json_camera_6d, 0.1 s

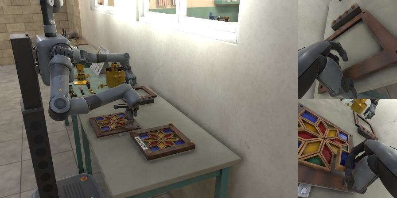R -106 128 1528, 1 90 45, -11 -44 89, 0, tips 17 37 107, 25 53 108, 6 45 64, -13 42 57. L -147 -95 2157, 4 94 35, -56 -27 78, 28, tips 17 -16 108, 27 -77 109, 6 -44 75, -13 -40 67. Base. Camera 1547, -2 -93 -37
{"right": {"position": [-0.106, 0.128, 1.528], "rotation": [-0.994, 0.055, -0.092, -0.107, -0.442, 0.891], "gripper": 0.000, "thumb": [0.017, 0.037, 0.107], "index": [0.025, 0.053, 0.108], "middle": [0.006, 0.045, 0.064], "ring": [-0.013, 0.042, 0.057]}, "left": {"position": [-0.147, -0.095, 2.157], "rotation": [-0.825, 0.225, -0.518, -0.564, -0.271, 0.780], "gripper": 0.028, "thumb": [0.017, -0.016, 0.108], "index": [0.027, -0.077, 0.109], "middle": [0.006, -0.044, 0.075], "ring": [-0.013, -0.040, 0.067]}, "base": [0.000, 0.000, 0.000]}

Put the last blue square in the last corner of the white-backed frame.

{"right": {"position": [-0.105, 0.139, 1.532], "rotation": [-0.993, 0.052, -0.102, -0.115, -0.437, 0.892], "gripper": 0.000, "thumb": [0.018, 0.043, 0.104], "index": [0.025, 0.048, 0.106], "middle": [0.006, 0.045, 0.063], "ring": [-0.013, 0.041, 0.058]}, "left": {"position": [-0.147, -0.095, 2.157], "rotation": [-0.825, 0.225, -0.518, -0.564, -0.271, 0.780], "gripper": 0.027, "thumb": [0.017, -0.016, 0.108], "index": [0.026, -0.076, 0.109], "middle": [0.006, -0.044, 0.075], "ring": [-0.013, -0.040, 0.066]}, "base": [0.000, 0.000, 0.000]}
